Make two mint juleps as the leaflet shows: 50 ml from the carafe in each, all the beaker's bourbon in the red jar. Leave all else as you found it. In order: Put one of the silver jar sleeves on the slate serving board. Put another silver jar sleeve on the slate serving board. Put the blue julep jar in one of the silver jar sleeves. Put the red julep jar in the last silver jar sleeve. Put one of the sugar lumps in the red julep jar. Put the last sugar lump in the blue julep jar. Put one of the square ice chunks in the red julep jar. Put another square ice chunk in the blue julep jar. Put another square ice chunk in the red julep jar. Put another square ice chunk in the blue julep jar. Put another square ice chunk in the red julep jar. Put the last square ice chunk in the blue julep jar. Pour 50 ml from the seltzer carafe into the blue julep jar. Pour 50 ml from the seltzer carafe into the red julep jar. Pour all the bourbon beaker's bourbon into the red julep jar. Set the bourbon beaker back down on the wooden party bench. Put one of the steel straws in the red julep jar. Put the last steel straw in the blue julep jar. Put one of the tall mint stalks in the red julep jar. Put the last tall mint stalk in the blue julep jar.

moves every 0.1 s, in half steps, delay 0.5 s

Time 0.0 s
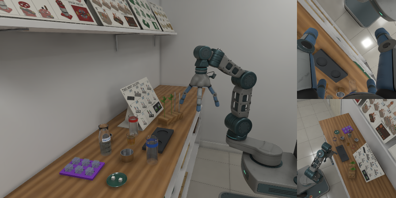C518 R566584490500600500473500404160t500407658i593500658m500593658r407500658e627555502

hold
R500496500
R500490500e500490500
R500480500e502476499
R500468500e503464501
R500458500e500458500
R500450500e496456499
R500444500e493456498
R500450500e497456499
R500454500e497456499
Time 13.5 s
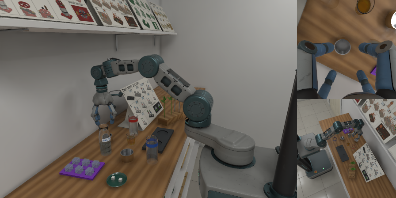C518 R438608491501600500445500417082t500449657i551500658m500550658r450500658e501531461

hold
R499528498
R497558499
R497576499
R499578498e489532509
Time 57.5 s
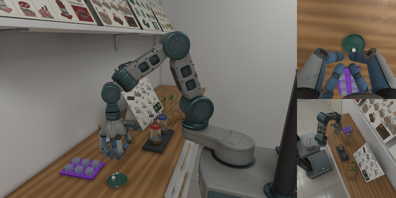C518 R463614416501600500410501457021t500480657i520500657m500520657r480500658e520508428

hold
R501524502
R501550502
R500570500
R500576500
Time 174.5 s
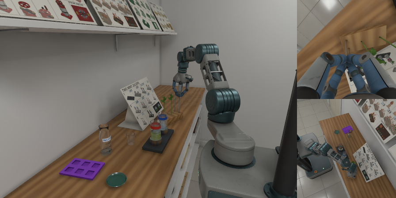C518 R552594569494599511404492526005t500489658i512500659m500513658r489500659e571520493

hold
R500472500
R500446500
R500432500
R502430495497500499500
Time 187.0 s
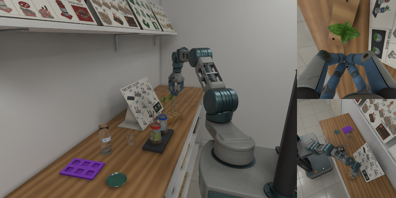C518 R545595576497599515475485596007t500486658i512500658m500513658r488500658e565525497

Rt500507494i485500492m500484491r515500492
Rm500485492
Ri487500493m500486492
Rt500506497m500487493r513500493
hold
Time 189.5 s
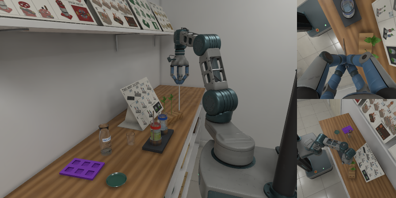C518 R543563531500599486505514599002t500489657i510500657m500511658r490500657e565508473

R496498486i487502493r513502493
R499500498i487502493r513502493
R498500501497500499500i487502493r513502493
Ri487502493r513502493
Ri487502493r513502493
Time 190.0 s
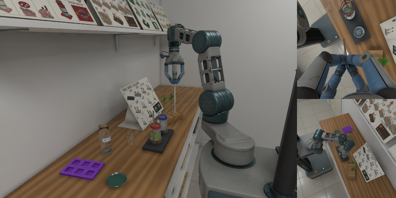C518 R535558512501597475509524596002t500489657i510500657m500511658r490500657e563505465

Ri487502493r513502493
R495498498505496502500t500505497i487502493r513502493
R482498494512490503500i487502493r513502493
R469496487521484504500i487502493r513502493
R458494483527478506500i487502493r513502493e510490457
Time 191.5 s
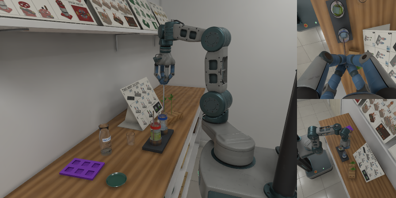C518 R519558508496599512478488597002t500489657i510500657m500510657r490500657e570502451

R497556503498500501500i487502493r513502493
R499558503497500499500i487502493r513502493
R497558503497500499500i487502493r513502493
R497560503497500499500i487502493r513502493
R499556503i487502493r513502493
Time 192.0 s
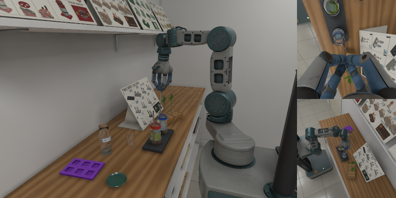C518 R516570509494599516476483596002t500489657i510500657m500510657r490500657e574502452

R499548503i487502493r513502493
R499532503500500500500i487502493r513502493
R500514500i487502493r513502493
Ri487502493r513502493
Ri487502493r513502493
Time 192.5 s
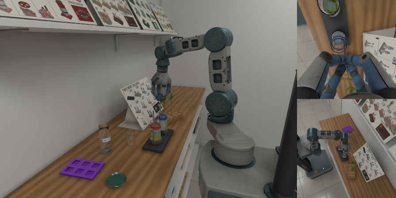C518 R515585509495599513476486596002t500489657i510500657m500510657r490500657e571503455

R500500500i487502493r513502493
Rt500504498i490502495m500489494r510502495
Rt500501499i497501498m500496498r503501498
Rt500499500i501500500m500501500r499500500
Rt500497500i503500500m500503500r497500500
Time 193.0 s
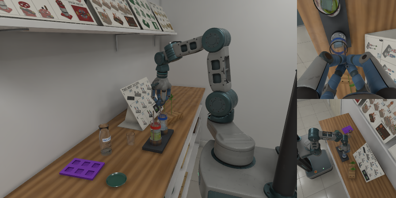C518 R515589510495599513476486596002t500489657i510500657m500510657r490500657e570503456

Rt500495500i505500500m500505500r495500500
Rt500491500i510500499m500509499r490500499
Rt500493501i508500500r492500500
Ri505500500m500505500r495500500
R500494500t500499500
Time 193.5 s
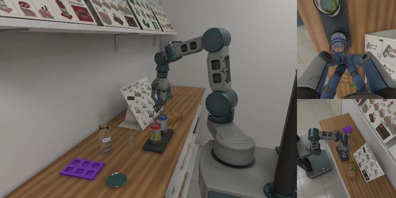C518 R515590510495599513476486596006t500488657i512500658m500513658r488500658e570503456

R500464500
R500436500
R500448500
R500480500
hold
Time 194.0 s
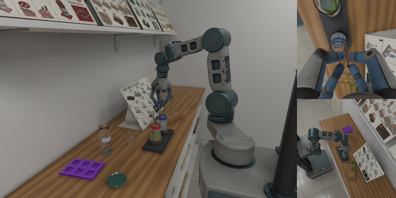C518 R515589510495599513476486596022t500479658i521500657m500521657r479500657e570503456

hold
hold
R501480502t500488500i512500500m500512500r488500500
R501462506497502499500
R506460524497506499500
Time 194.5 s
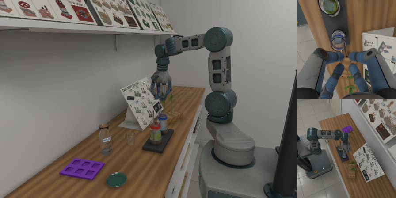C518 R515580510495599513476486596022t500480657i521500657m500521658r479500657e572503454

R511472547495510498500
R519490575492514497500
R521504591492516497500e469520565
R519522596492516497500
R516534595493516499500
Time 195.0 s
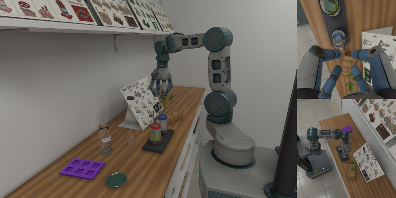C518 R516574512495599512477487597044t500468657i531500658m500531658r469500658e571503455

R517538591493516499500
R519536585493516499500
R521528569496514500500
R516520552498510501500
R509508527500504500500
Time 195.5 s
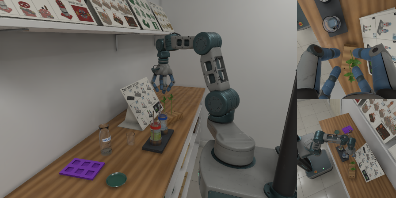C518 R521576534499600505490495599046t500468657i532500658m500533658r468500658e563509471

hold
R500500500500500500500
hold
hold
hold
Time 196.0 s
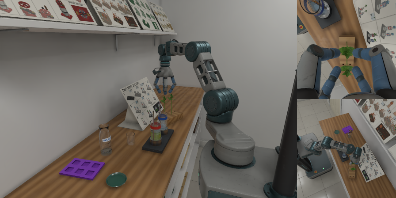C518 R525583549500600500501500600046t500468657i532500658m500533658r468500658e558517486

R497528497
R492558497
R494576496
R497578497
R500570500
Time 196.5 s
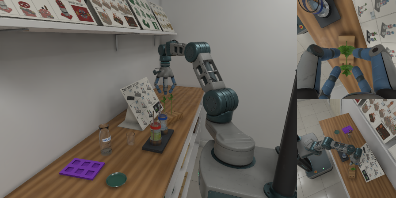C518 R525583550500600500501500600046t500468657i532500658m500533658r468500658e558517486

R500558500e505514511
R500534500
hold
hold
hold
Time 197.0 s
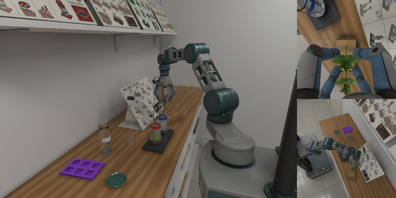C518 R524600549500600499501501600046t500468657i532500658m500533658r468500658e557519487

hold
Rt500504500i495500500m500494500r505500500
hold
Rt500504500i495500500r505500500
Rt500505500i495500500m500494500r505500500
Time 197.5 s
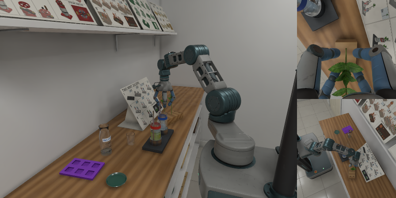C518 R524605549500600500501500600046t500468657i532500658m500533658r468500658e558521488

Ri495500500m500494500r505500500
Rt500505500i495500500r505500500
Rt500505500i495500500m500494500r505500500
Rt500505500i495500500m500494500r505500500
Rt500505500i495500500m500494500r505500500
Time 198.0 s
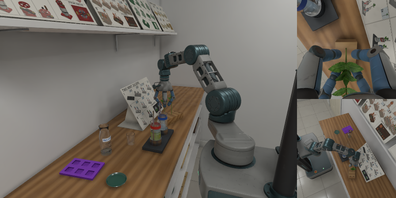C518 R524605549500600500501500600035t500472657i527500657m500527658r473500658e558521488

Rt500505500i495500500m500494500r505500500
Rt500505500i495500500m500494500r505500500
Rt500505500i495500500m500494500r505500500
Rt500505500i495500500m500494500r505500500
Rt500505500i495500500m500494500r505500500
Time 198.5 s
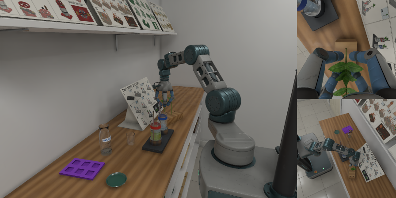C518 R524605549500600500501500600019t500480657i520500658m500518658r480500658e558521488

Rt500505500i495500500m500494500r505500500
Rt500501499i498500499m500497498r502500499
Rt500503497i494500496m500493495r506500496
Rt500506496i489500493m500488492r511500493
Rt500509496i486500493m500485492r514500493
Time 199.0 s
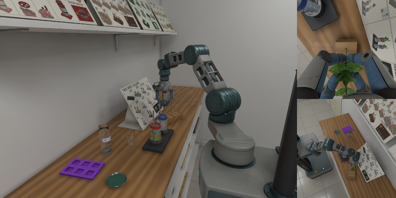C518 R524605549500600500501500600005t500487658i514500658m500511658r486500658e558521488

Rr511500495
Rr509500496
Rt500505498i495500498m500491496r506500497
hold
Rm500490495
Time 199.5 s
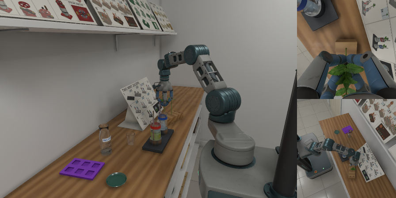C518 R524605549500600500501500600000t500490656i511500656m500508657r491500656e558521488

Ri494500497
R499496498
R499474498
R500448500
R500432500
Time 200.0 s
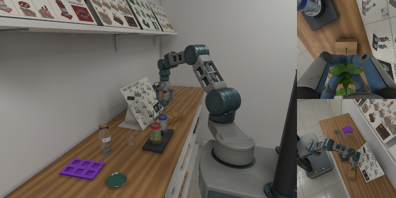C518 R524605549500600500501500600000t500490657i510500657m500508658r490500657e558520488

R498430494499500503500
R488428472501500506500t500507496i492500496m499488493r508500496
R481428450502500510500t500508495i491500495m499487492
R468434429501500513500t500507496i493500496m499488493
R460442417500500515500i492500495m499487493
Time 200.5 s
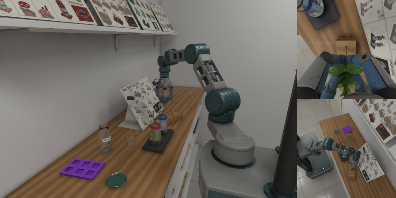C518 R524596549500600500501500600000t500490657i509500657m500508658r490500657e559518487

R457452408499500513500t500508496i491500495m499487492r509500495
R460460400499500513500m499487492
R468470394499500513500m499486492e539474433
R483474392499500513500i492499496m499487493r509499496
R504478392499500513500i492499496m498487493r508499496
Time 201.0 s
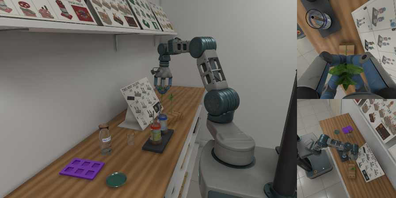C518 R518578536491600502501498600000t500490656i509500656m500508657r491500657e563509475

R516482393501500513500i492499496m498486492r508499496
R521486411499500509500m498486492r508499496
R520488435499498507500i491499496m498486492r508499496
R512494467i491499496m498486492r508499496
R503500488i492499496m498486492r508499496
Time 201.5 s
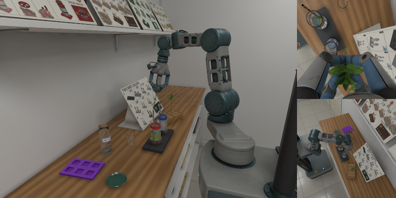C518 R511569509480598504501496600000t500490656i509500656m500508657r491500657e574503456

R499502498t499507496i494499496m498488493r507499497
Rt500506497i496499497m498490494r505499497
Ri496499497m498490494r505499497
R497500493498498494500i496499498m498490494r505499497
R488502477498496486500i495499498m498490495r505499498
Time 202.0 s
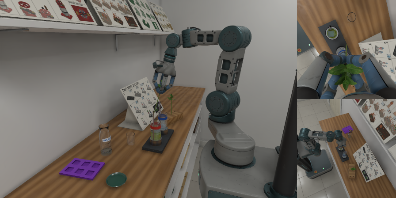C518 R515567494474597504501496600000t500490657i509500657m500508657r491500657e584502444

R478504459501492476500i496499498m498490494r505499498
R473504446502488469500t499507497i495499498m498489494r506499498
R474504444502486469500i495499498m498489494r506499497
R479508450503488471500t499508496i494499497m498488493r507499496
R487518464503492477500t499509495i492499496m498486492r508499496
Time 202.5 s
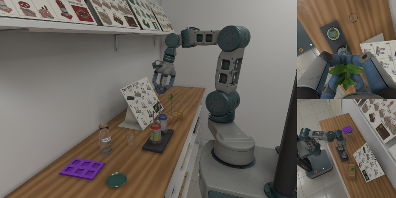C518 R514567493479598503499497600000t500490657i510500657m500508657r490500657e582502445

R494532481504496483500t499509495i492499496m498486492r508499496
R502544495504500490500t499507496i494499497m498487493r506499497
R505550502504500494500t499506497i496499498m498489494r505499497
R503552503i496499498m498489494r506499497
R504552505499500503500t499507496i494499497m497487493r507499496
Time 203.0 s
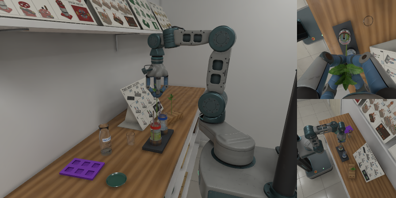C518 R509569480503600503489497599000t500490657i509500657m500508657r491500657e571502446

R507554506497500503500t499509495i493499496m497486492r508499496
R509554507496500506500t499509495i492499496m497486492r509499496
R506550504496500506500i492499496m497486492r508499496e507502512
R505544502496500506500i492499496m497486492r508499496
R503530503i492499496m497486492r508499496
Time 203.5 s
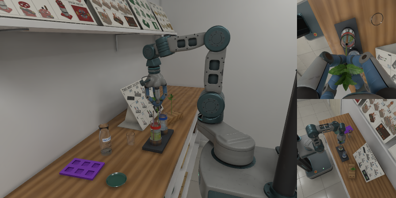C518 R509582480508600505488496599000t500490657i509500657m500508657r491500657e568502447

R501514502t499509495i493499496m497486492r508499496
Rt499508496i495499497m497487493r507499496
Rt499506497i496499498m497490494r505499497
Ri496499498m497490494r505499497
R500502500i496498498m498489494r505499497
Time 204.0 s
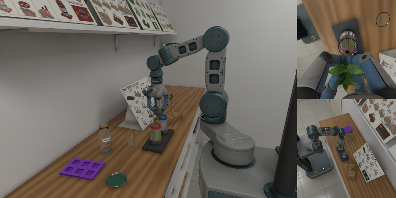C518 R511594481504600502488498599000t500490657i509500657m500508657r491500657e568502449

R500510500i496498498m498489494r505499497
R500518500i496498498m497489494r505499497
R502524499i496498498m497489494r505499497
R500522500i496498498m497489494
R500512500i496498498m497489494
